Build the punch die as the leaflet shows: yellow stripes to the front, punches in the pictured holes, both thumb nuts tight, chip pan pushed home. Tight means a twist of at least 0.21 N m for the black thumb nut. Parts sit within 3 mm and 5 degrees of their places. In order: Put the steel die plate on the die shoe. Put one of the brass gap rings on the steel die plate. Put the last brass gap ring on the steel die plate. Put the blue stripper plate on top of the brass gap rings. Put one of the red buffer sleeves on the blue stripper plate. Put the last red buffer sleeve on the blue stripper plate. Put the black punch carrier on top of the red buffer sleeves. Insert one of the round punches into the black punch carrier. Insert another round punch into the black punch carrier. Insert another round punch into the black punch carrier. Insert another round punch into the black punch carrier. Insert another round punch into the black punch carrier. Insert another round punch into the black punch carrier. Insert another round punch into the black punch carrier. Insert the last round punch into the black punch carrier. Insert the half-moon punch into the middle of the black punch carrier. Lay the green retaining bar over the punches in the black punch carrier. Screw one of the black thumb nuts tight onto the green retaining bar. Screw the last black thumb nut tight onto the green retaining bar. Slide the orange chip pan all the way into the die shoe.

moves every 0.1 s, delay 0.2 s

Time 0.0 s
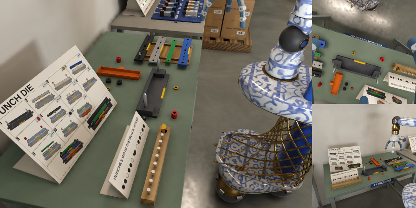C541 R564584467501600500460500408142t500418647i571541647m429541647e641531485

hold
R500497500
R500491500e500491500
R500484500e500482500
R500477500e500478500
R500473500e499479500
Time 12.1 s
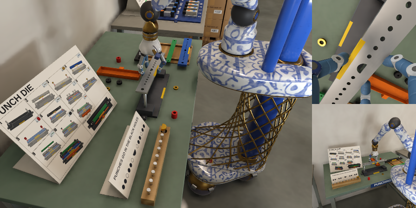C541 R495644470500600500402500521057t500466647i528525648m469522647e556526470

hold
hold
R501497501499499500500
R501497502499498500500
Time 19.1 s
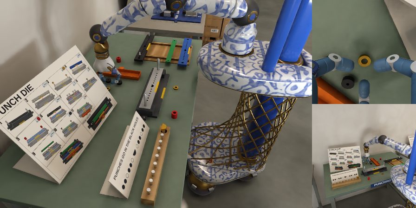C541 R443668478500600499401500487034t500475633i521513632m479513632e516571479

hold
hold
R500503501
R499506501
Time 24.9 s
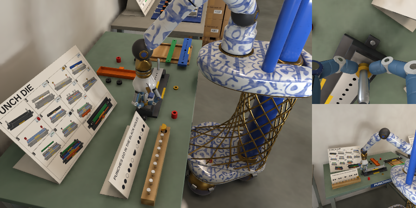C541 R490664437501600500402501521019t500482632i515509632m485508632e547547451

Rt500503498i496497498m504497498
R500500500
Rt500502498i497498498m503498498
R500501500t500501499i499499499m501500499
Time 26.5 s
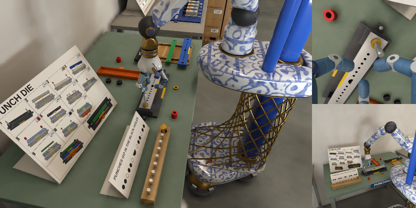C541 R497647446501600499402501521034t500475633i521513633m479512633e556533458

R534517541
R534517541500500500500
R534517540
R531520537
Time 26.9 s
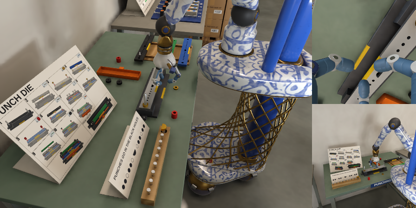C541 R512654464500600499402501521034t500475633i522513633m479512633e559527466

R527524532
R518527521
R508526510
R503516503
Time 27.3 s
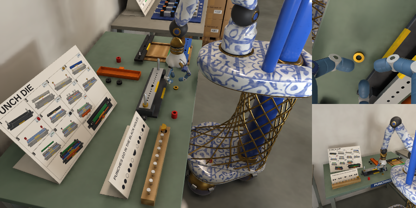C541 R524664479500600499402500521034t500475633i522513633m478512633e554525476

hold
hold
hold
R499500500
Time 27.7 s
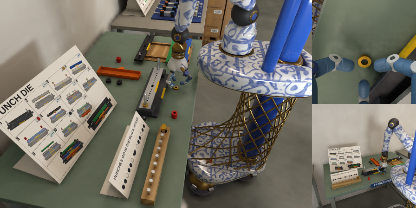C541 R526670480500600499402500521034t500475633i522513633m478512633e546529479

hold
R499500500
hold
hold
hold
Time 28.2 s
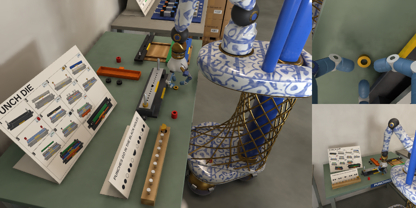C541 R525670480500600499402501521034t500475633i522513633m478512633e546529479

R500503500
R500506500
R500509499
R500511499
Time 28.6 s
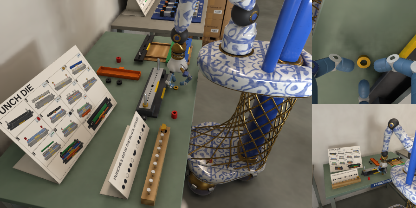C541 R525671480500600499402501521034t500475633i522513633m478512633e545529479

R500511500
R500509500
R500507500
R500506500
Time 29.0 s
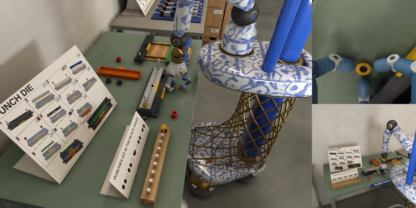C541 R525675480501600499402501521034t500475633i522513633m478512633e541533480

hold
hold
Rt500503501i498499501m502499501
Rt500505501i496498501m504498501
Rt500505500
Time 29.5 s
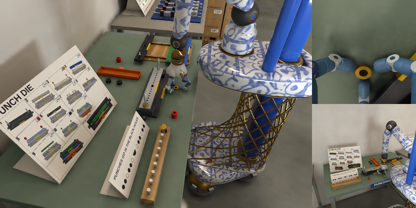C541 R525677480500600499402500521033t500475632i521513632m479512632e538535481

R500501500501500500500t500504500i496497500m504498500
Rt500503500i496497500m504498500
Rt500503500i496497500m504498500
Rt500500501i500500501m504498500
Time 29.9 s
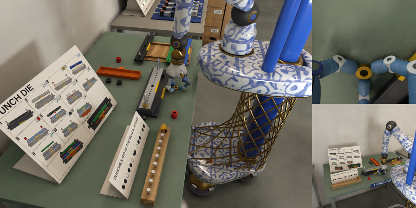C541 R525677480500600500402500521023t500481632i517510632m483510632e539535480

Rt500500499i498499499m502499499
Rt500501498i496498497m504498497
Rm503498497
Rt500503499i495497498m504497498
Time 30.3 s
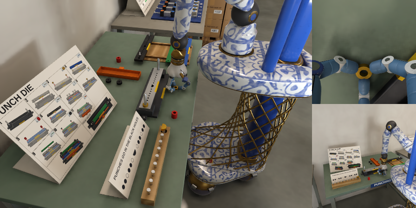C541 R525677480500600500402500521020t500482632i516509632m485509632e539535480

R500496500
R500492500
R500489500i496498498
R499485501
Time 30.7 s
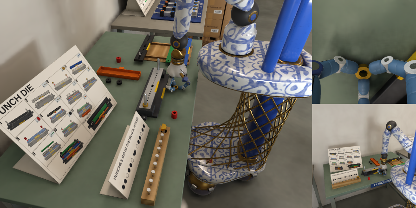C541 R525676480500600500402500521019t500482632i515508632m485508632e539534480

R498474503e527483490
R496463506e538477490
R490457512
R482458521
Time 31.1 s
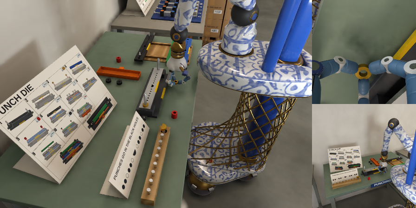C541 R524667481500600500402500521019t500482632i515508632m485508632e547529477

R475465529
R471472535
R469477538501500500500
R470481537
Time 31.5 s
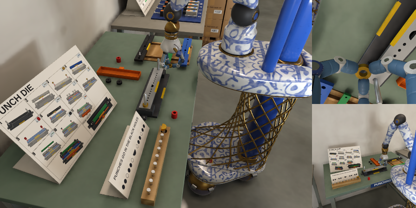C541 R516650490500600499402500521019t500482632i515508632m485508632e560520480

R478496527
R487511515
R494511507
hold
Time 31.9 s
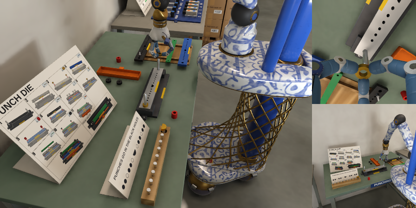C541 R505646504500600499402501521019t500482632i515508632m485508632e555521486

hold
hold
hold
hold
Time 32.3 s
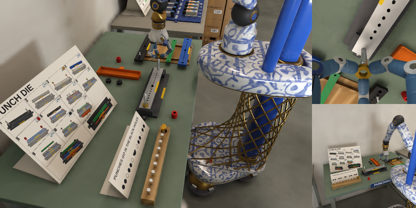C541 R504648505500600500402500521019t500482632i515508632m485508632e552523486

hold
R501499499
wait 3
R500505500
R500509500499500500500
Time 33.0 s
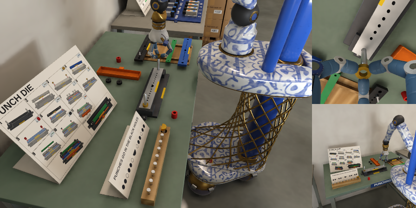C541 R505647504500600500402500521019t500482632i515508632m485508632e553522486

R499510500
R500511500
R500514500
R500519500
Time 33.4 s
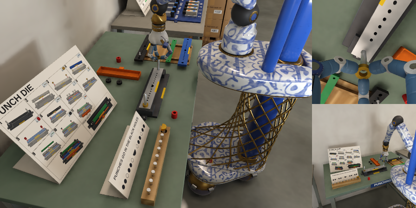C541 R504651504500600499402500521019t500482632i515508632m485508632e550524486

R500523500e483513499
R501525500e482514500
R501521500
R500515501
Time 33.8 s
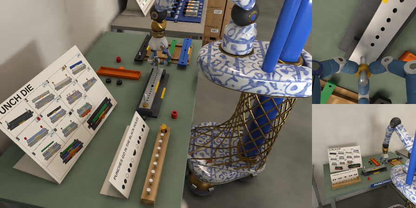C541 R504659504500600499402500521019t500482632i515508632m485508632e544528486

R500507501i497497498
R501502500
Rm503498498
Rt500502499i498498499
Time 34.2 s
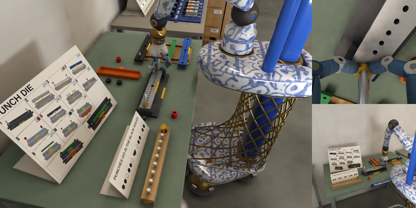C541 R504666504500600499402500521019t500482632i515508632m485508632e539532487

Rt500501499i498499499m502499499
R500501500t500501500i499499500m501499500
Rt500499500i500500499m499500500
R500501500t500499500i501501500m499501500
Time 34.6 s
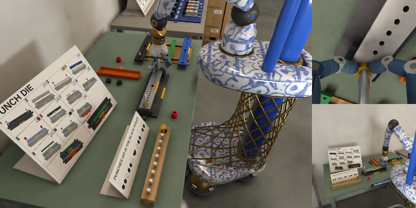C541 R504666504500600499402500521019t500482632i516508633m485508632e539532487

R500499500t500498500i502501500m498501500
R500487500t500497500i502501500m497501500
R500473500t500494500i505503500m494503500
R500462500m495503500
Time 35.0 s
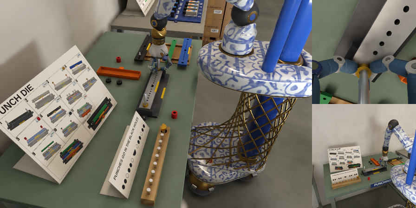C541 R504665504500600499402500521023t500480632i517509633m484509633e539532487

R501458503t500497500
R509468514i501502500
R519481527
R525494538
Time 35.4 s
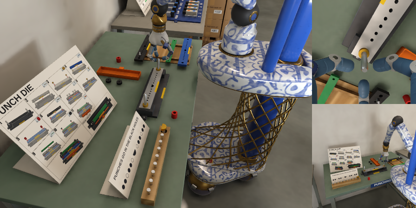C541 R505649505499600498402500521034t500475632i522512633m478512633e550524486

R527503543
R528507544e498499520
R529508543
R530508543501500499500
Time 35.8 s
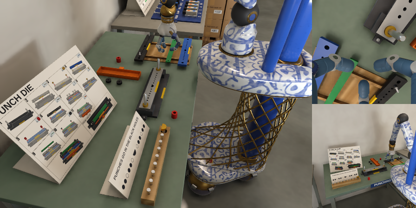C541 R516648522499600498402500521034t500475632i521513633m478512633e556519495

R530508544
R529508544
R530508543
R529508542
